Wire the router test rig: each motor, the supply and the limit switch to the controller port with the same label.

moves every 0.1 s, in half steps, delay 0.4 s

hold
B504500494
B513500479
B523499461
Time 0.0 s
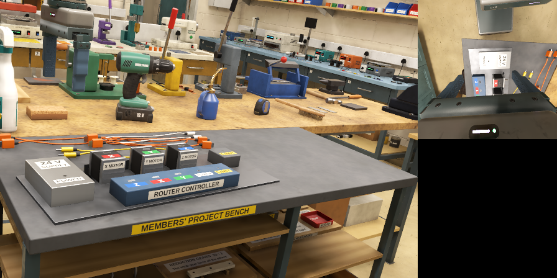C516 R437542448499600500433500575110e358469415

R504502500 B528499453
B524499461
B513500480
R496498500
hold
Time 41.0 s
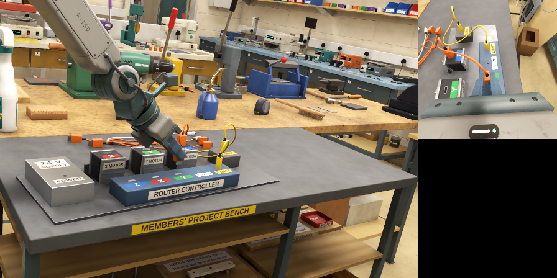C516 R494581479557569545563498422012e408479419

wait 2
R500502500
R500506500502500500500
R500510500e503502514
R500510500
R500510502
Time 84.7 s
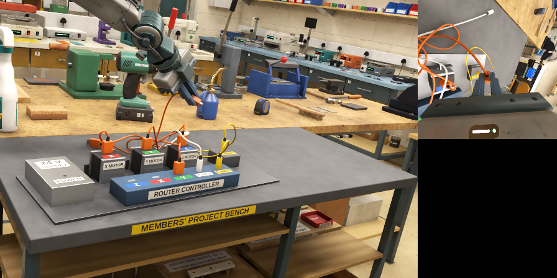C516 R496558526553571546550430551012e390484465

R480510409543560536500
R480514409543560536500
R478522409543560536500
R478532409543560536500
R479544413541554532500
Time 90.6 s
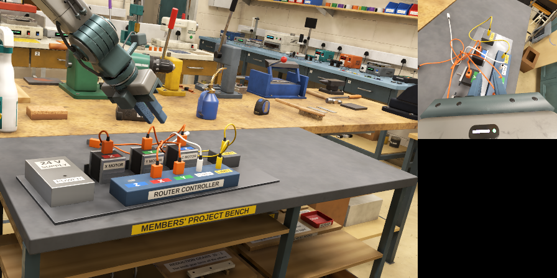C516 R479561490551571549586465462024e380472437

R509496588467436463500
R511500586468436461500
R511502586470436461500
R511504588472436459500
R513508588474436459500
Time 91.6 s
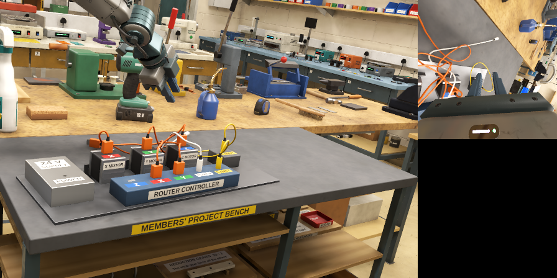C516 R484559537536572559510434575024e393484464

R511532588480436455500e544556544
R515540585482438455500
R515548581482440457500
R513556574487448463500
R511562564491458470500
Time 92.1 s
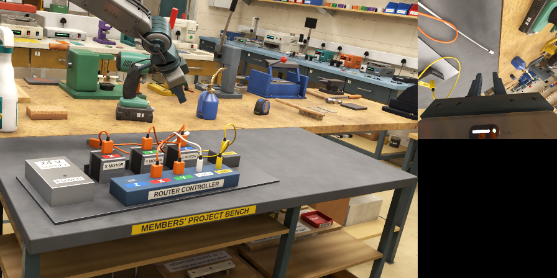C516 R488565561529572563440462571024e405497476

R508560546493474480500
R505552532498488488500
R503536516500496494500
R502522504
R500508502
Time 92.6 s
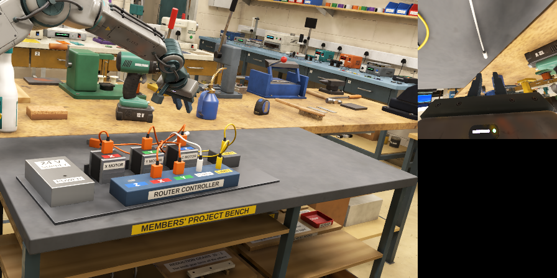C516 R492580581522572566407496535024e416516486

R500502500
hold
hold
hold
R502506504
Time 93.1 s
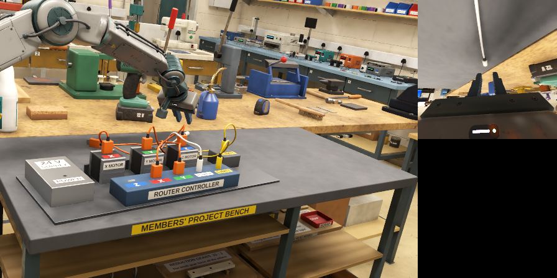C516 R492587584523572566405500532024e417520488

R506516508
R510528510
R510536512500500502500
R506536510
R502532506
R500520502
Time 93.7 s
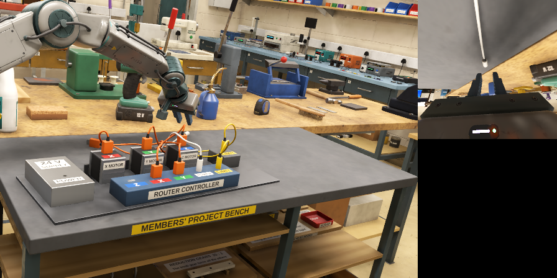C516 R493590585523572566405500533024e419523489

R500510500
R500504500
hold
R500500498500500500476
hold
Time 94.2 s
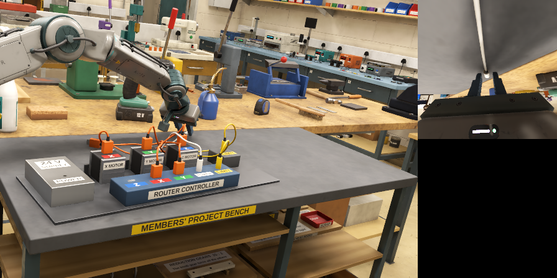C516 R494597587522572566405499533024e421529490

R500500500
hold
hold
hold
R498486496
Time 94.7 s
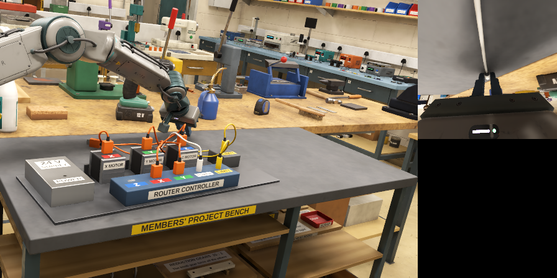C516 R494598587522572566405499533011e421529490

R496466492
R493438480502504506500
R487418467503508514500e477438479
R480408445503516526500
R471408427505522536500
R466416409508526544500
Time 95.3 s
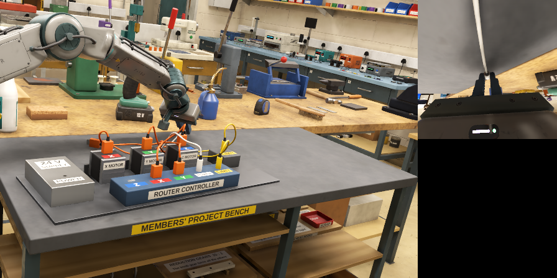C516 R494593586522572566406499533011e419523488

R460430398506530552500
R456444390504534556500
R455454386502536556500
R453462380500536558500
R453470378498536560500e468448441
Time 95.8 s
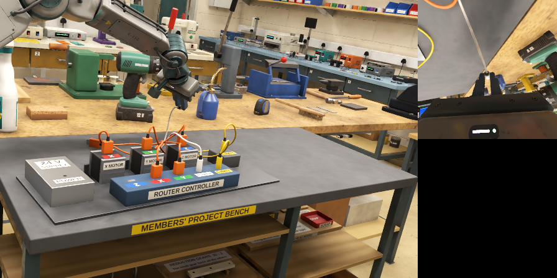C516 R486569567512574567418469549011e412500474

R451478378496536558500e468456445
R451484378492536558500
R451488374490536558500
R453492374488536559500
R451500374486536557500
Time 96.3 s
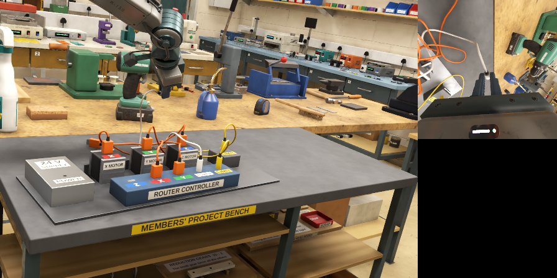C516 R474558536495575566465437569011e402484456

R451504374484536557500
R451510374482534557500
R451516374480534555500
R453524376478532553500
R453530378476530551500
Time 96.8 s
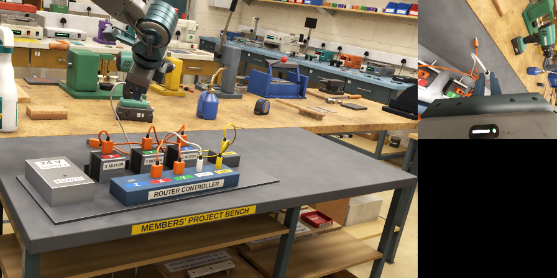C516 R460556502478574564525441577011e395476442

R457542386478528547500
R460552396480524539500
R469558417485516527500e534514509
R478560439491508516500
R487554465494502508500
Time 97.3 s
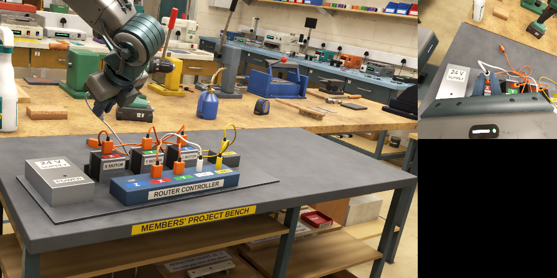C516 R448561469461570560569479570011e396475435

R493544480
R498528492498500500500
R500516498
hold
R500502500
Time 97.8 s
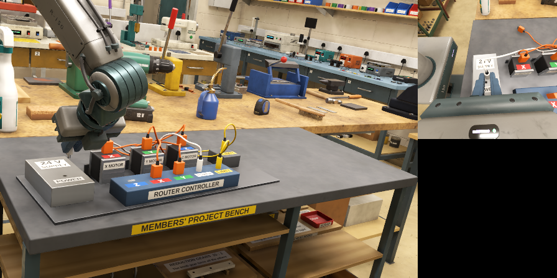C516 R441576452455568558578499563011e405478437

hold
hold
hold
R500500500502500500500
R498502500506500506500
R496506500510500510500
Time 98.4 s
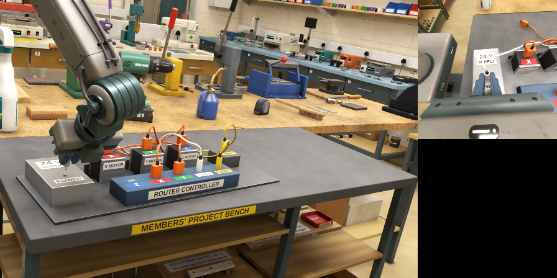C516 R441579451455568557578499563011e406479437

R498510500
R500510500502500502500
R500510500
R500512500
R500510500
R500510500
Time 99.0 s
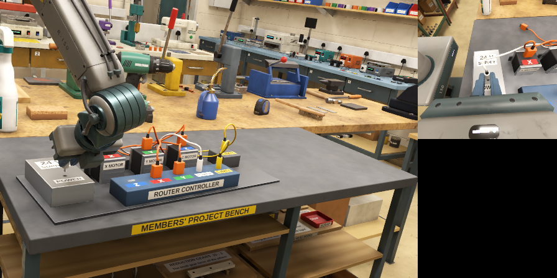C516 R441581451452563561578499562011e410482438

R500512500
R500514500
R500514500
R500518500
R500520500
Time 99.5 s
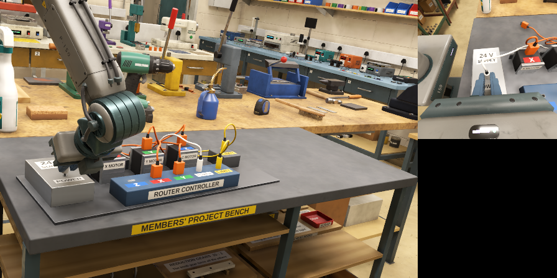C516 R441583451452563561578499562011e413483439

R500518500
R500518500
hold
hold
R500514500
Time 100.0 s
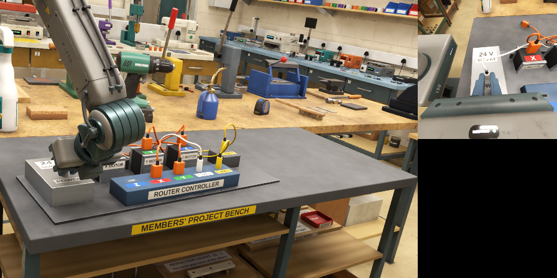C516 R441585451451562562578499563011e415484439

R500508500
R500504500
R500500500
R500498500
R500498500500500500513
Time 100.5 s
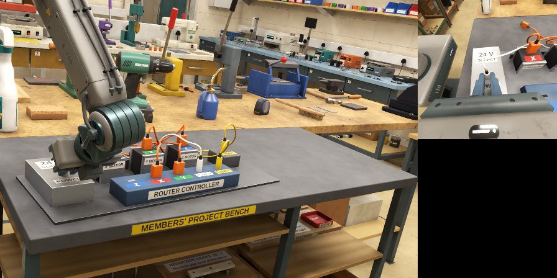C516 R441585451451562562578499563011e414484439

hold
hold
hold
hold
hold
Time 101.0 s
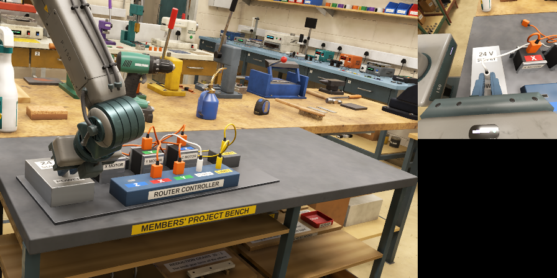C516 R440585451452563561578500562024e413483439

R504488498
R508474496
R512452500502496496500
R516434505506488492500
R515424519511476484500
R513428531517464475500
R510442542525452467500
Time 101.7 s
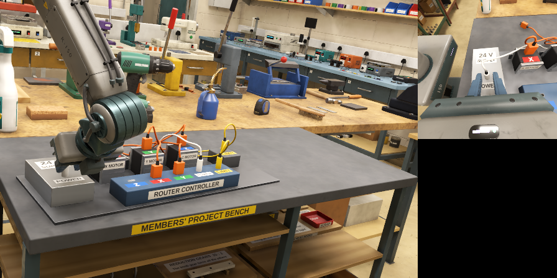C516 R442581451452563561578499563024e410481437

R506458550531446463500
R502470554532442461500
R498478556533440463500
R498484556533440465500
R496490556535440465500
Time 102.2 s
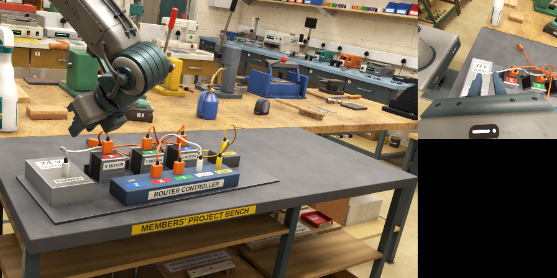C516 R445563459448565555551472581024e402477435

R494494556537438467500
R494496556537438469500
R496498558537438471500
R494500558537438473500e509510528
R494504558539438474500
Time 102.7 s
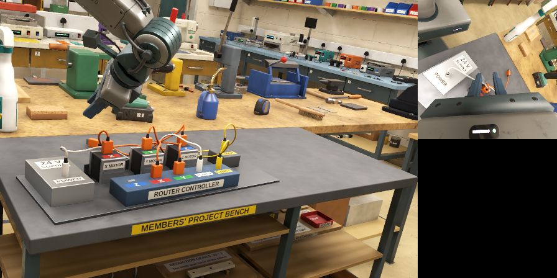C516 R444558474443568545487438578024e401477438

R492506558539438474500
R494508558539436476500
R492510558539436478500
R492514558541436480500
R492516558541436482500
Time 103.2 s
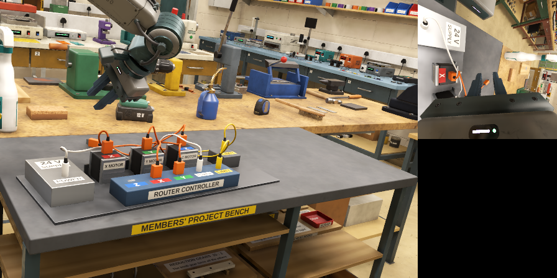C516 R443558490437570534435429528024e404480444

R492520558541436484500
R492524560543436486500
R492526558543438486500
R492530556544438488500
R492540558544436490500
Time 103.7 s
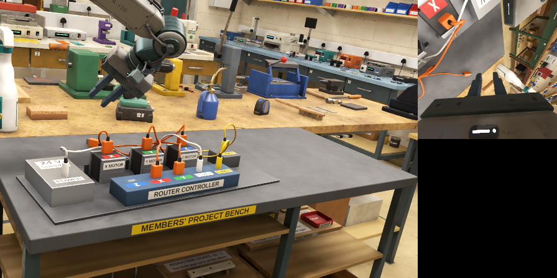C516 R441561506434572522427445458024e411486452

R492548558542440492500e530546545
R492556552536450495500
R492560544528460497500
R495558532518474497500
R497552522510486498500
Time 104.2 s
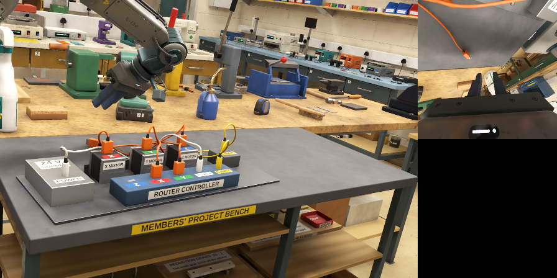C516 R439570522431572511465481408024e419497462

R496536512
R500520504
R502508500
R500502500500500500500
hold
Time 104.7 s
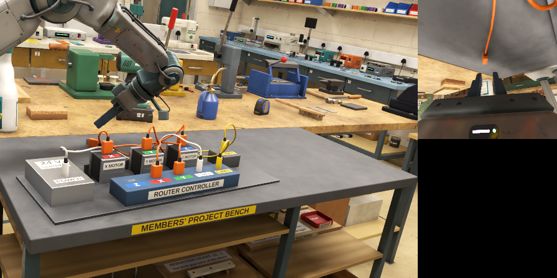C516 R437585532431572505492500400024e424506469

hold
R498506498
R496516498500502500500
R492528498
R490536500500502500500
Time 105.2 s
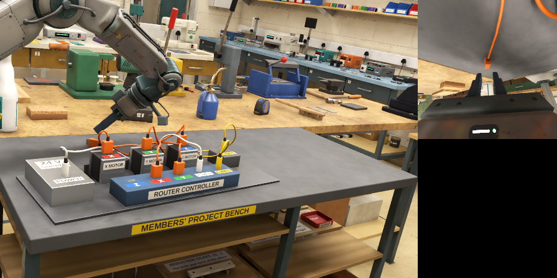C516 R437587532431572505492500400024e425507469

R490536500
R492530500500502500500
R496518500
R500510500
hold
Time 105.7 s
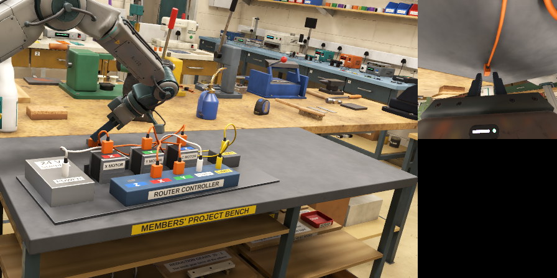C516 R435594532431572506491500400024e425508470

hold
R500498500500500500476
hold
R500500500
hold
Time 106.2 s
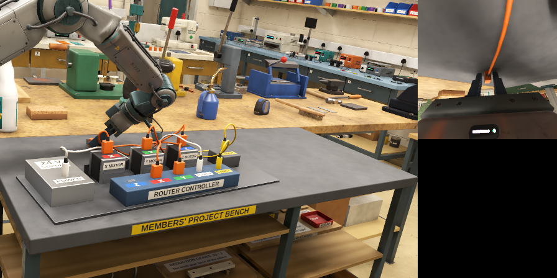C516 R434597532431572507490500401024e426509471

hold
hold
R500488498
R502472496
R506444488494506500500
R509424480484512501500e475466487
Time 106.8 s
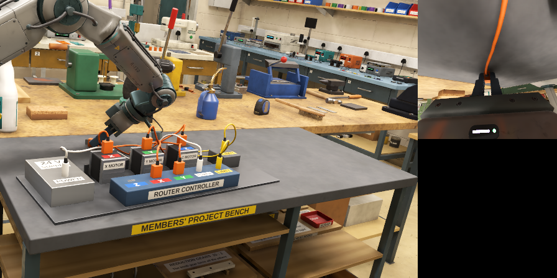C516 R434597532431572507490500401012e426509471

R515410467472520501500e471464487
R520406457460528502500
R528414445448536500500
R532428439440540498500
R531446435438542496500
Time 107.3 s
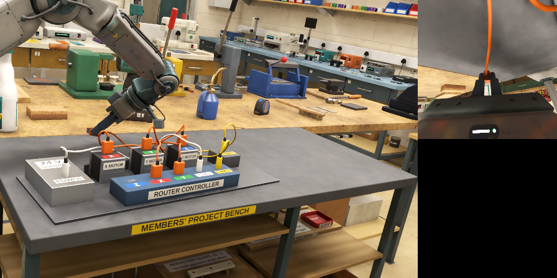C516 R436584528431572505484491402012e421502467

R531458433438544492500
R533466431438544490500
R533474431437544488500
R533482431439546486500
R533488431439546484500
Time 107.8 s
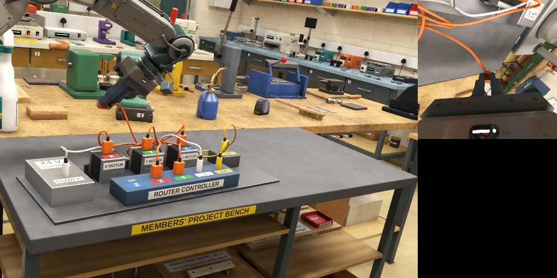C516 R444564512432573492451447431012e417497464

R533494429439544482500e498504510
R535500429441542480500e500506510
R535506431441542478500
R535512429441544476500
R535520429443544472500
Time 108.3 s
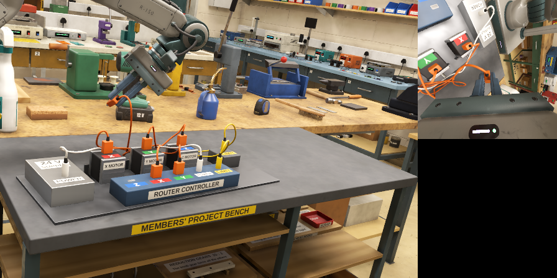C516 R453558493435573478426433495012e417496464

R535530429445540470500
R533544433449536474500
R532556441457530478500
R524562453471520483500
R517560467484512489500
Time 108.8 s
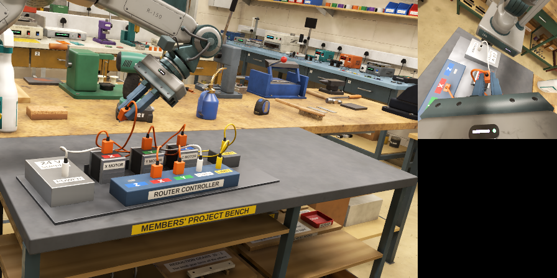C516 R463562474440571464425466557012e418499467

R509550482492506492500
R506540492
R502526498
R500514500
hold
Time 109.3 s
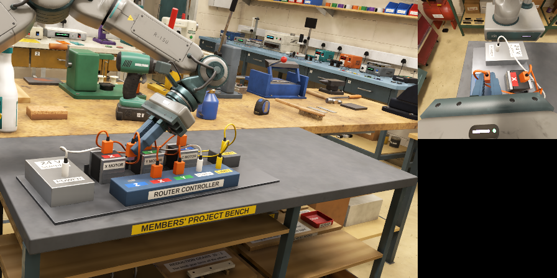C516 R470577461442568455437498578012e423506470

hold
R500500500
hold
hold
R502504498498500502500
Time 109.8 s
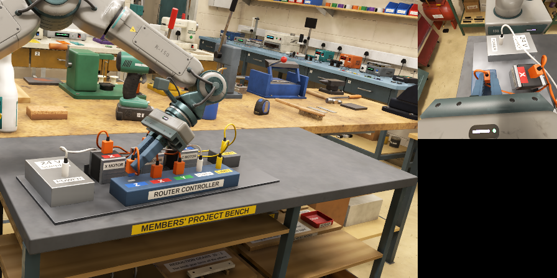C516 R470582460443569455437498578012e424508471

R504506496496500504500
R504508498
R502510500
R500510500
R500510500
R500510500
R500512500
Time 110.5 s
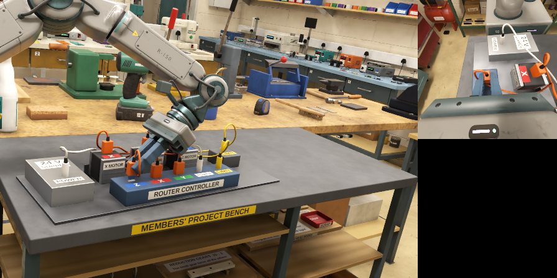C516 R471584460441567454437499578012e426510471

R500516500
R500518500
R500520500
R500524500
R498528500
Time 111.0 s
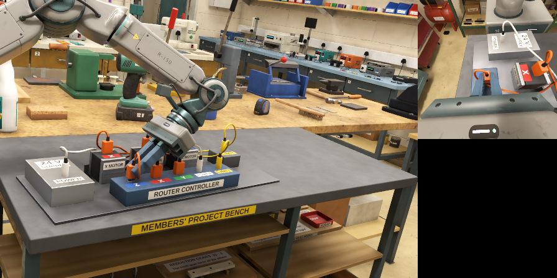C516 R471585460441566454437499578012e426511472

R498526500
hold
hold
R500522498
R500518498
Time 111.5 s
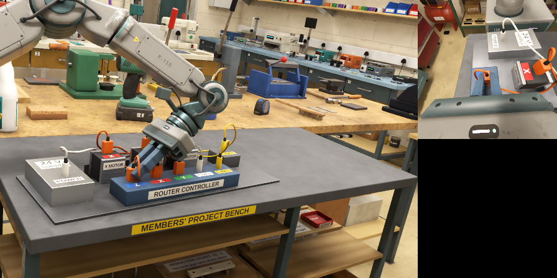C516 R471587460442566453437499578012e427511472

R500512498e496502506
R498504500
R498500500
R500498500
hold
R500496498500502500512
hold
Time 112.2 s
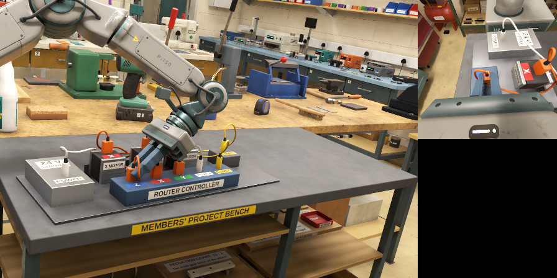C516 R471587460442567454437499578012e426511473

R500498500
hold
hold
hold
R504492504
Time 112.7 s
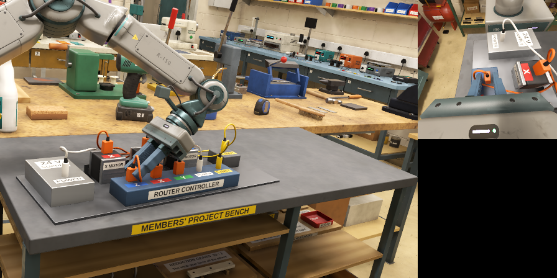C516 R471586460442567454438499578024e426511472

R512482508
R525464515504500496500
R535444523510500490500
R545424528515500479500
R551412528521500471536
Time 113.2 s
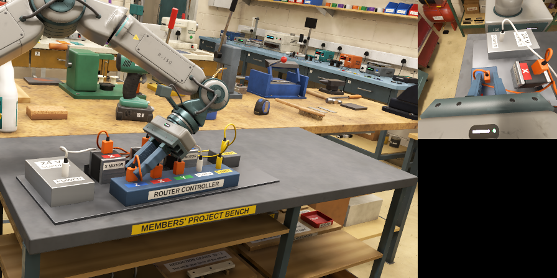C516 R472584461442567454438499578024e426511472

R551406524527500467500
R549408520529500465500
R541420516525500467500
R530438511519500475500
R518460507511500486500
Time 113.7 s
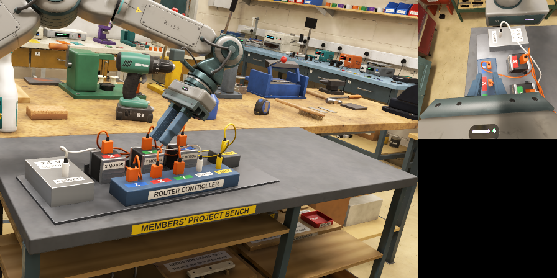C516 R484564468457584467437499578024e424504465

R510478504506500492500
R506492504
hold
hold
hold
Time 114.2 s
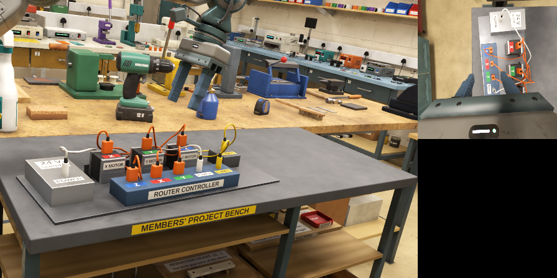C516 R491549471475595481437500578060e421496460

R498500498
hold
hold
hold
hold
hold
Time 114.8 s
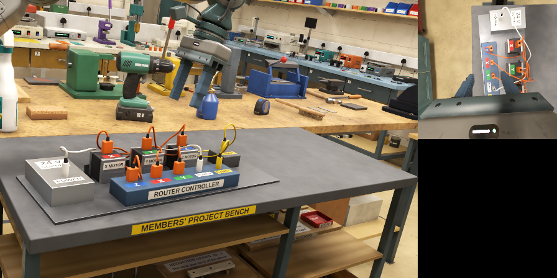C516 R492549471476595481437500578060e421496460

hold
hold
hold
hold
hold
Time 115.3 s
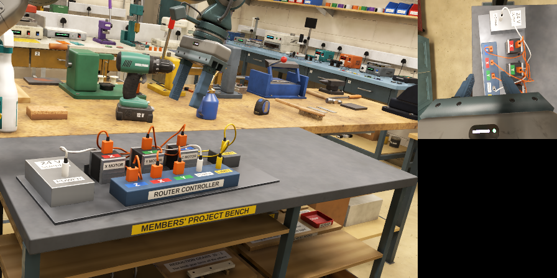C516 R492548471476595481437500578060e421496460

hold
hold
hold
hold
hold
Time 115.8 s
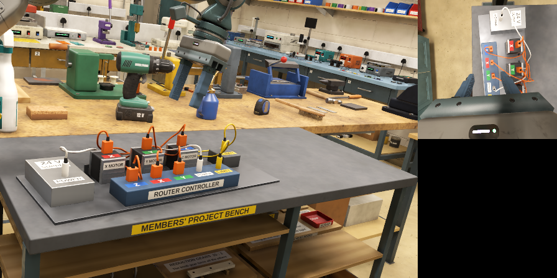C516 R492548471476595481437500578060e421496460

done
